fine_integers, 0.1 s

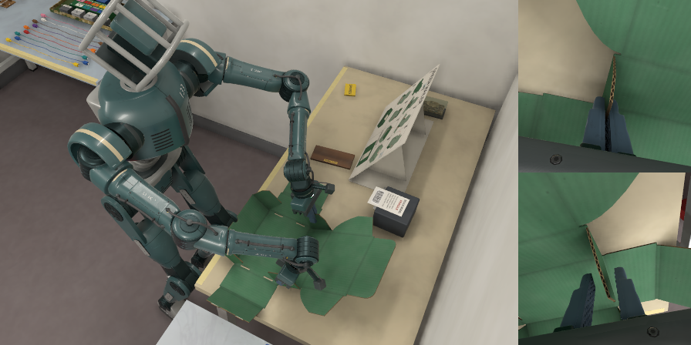R 553 -131 76, -32 0 -95, 1 -100 0, 24. L 535 103 66, 31 1 -95, 2 -100 0, 2. Base. Camera 879 -731 1361, -35 54 -77, 86 51 -4
55346,-13091,7614,30992,184,-5085,2449,53487,10296,6599,-30951,-366,-4982,249,0,0,0

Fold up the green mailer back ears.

54406,-13001,7694,30834,178,-5843,1149,52462,10254,6524,-30503,-382,-7465,0,-16,9,0
